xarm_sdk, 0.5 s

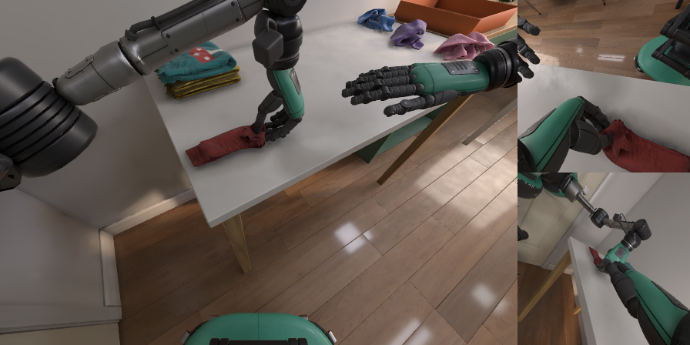R 536 -246 852, 9 37 -92, 6 93 37, 29, tips 56 104 74, 27 143 97, 4 153 102, -18 145 98, -40 123 85. L 552 -12 820, 9 51 -86, 15 84 52, 8, tips 15 -35 125, 21 -59 125, 4 -56 126, -13 -52 122, -28 -57 109. Base. Head 0 32. Camera 245 -1 1087, 59 0 -80, 0 -100 0
right.set_servo_cartesian([535.6, -245.9, 852.1, 157.9, 3.7, 174.6])
right.set_gripper_position(260)
right.move_thumb(55.6, 103.9, 74.5)
right.move_index(26.7, 143.3, 97.0)
right.move_middle(4.4, 153.2, 102.4)
right.move_ring(-17.8, 144.7, 97.6)
right.move_little(-39.7, 123.0, 84.8)
left.set_servo_cartesian([551.8, -12.2, 820.0, 148.9, 0.0, 169.6])
left.set_gripper_position(69)
left.move_thumb(15.2, -34.8, 125.1)
left.move_index(21.2, -59.0, 125.5)
left.move_middle(4.3, -56.0, 125.7)
left.move_ring(-12.7, -52.3, 122.1)
left.move_little(-28.1, -56.7, 109.4)
base.move(0.0, 0.0, 0.0)
head.move(-0.1, 32.0)

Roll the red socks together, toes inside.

right.set_servo_cartesian([535.6, -245.7, 852.1, 158.0, 3.7, 174.6])
right.set_gripper_position(256)
right.move_thumb(56.1, 103.8, 73.8)
right.move_index(26.7, 143.4, 96.8)
right.move_middle(4.4, 153.3, 102.2)
right.move_ring(-17.9, 144.8, 97.5)
left.set_servo_cartesian([552.5, -8.1, 816.7, 146.8, -0.1, 169.7])
left.set_gripper_position(0)
left.move_thumb(15.2, -41.0, 124.4)
left.move_index(21.3, -48.6, 125.1)
left.move_middle(4.2, -47.2, 124.9)
left.move_ring(-12.6, -47.2, 121.2)
left.move_little(-27.8, -49.4, 109.5)
base.move(0.0, -0.1, 0.0)
